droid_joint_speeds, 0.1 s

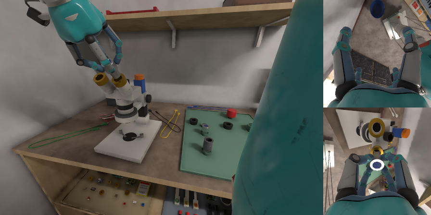R joints 111 50 -98 115 -89 101 17, 425 -240 322, 22 -56 -80, -47 -78 42, 26, tips 0 -20 123, 19 0 123, 0 20 122, -20 0 123. L joints 99 76 -57 103 -60 116 -16, 374 303 486, -5 0 -100, 28 -96 -2, 126, tips 0 73 123, 73 0 123, 0 -73 123, -73 0 123. Torso joints 535. Base. Head -53 24. Camera 132 -73 343, 55 -73 -41, -80 -61 0

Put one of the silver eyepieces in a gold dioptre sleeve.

[-0.04, 0.02, -0.02, 0.04, -0.06, -0.04, -0.02, 0.91, 0.000, 0.000, 0.000, 0.000, 0.000, 0.009, 0.000, 0.000, 0.000, 0.000, 0.000, 0.000, 0.00, -0.01, 0.00, 0.00, 0.00, 0.00, 0.00, 0.00, 0.000, 0.000, 0.000, 0.000, 0.000, 0.000, 0.000, 0.000, 0.000, 0.000, 0.000, 0.000, 0.000, 0.000, 0.000, 0.00, 0.00, 0.00]
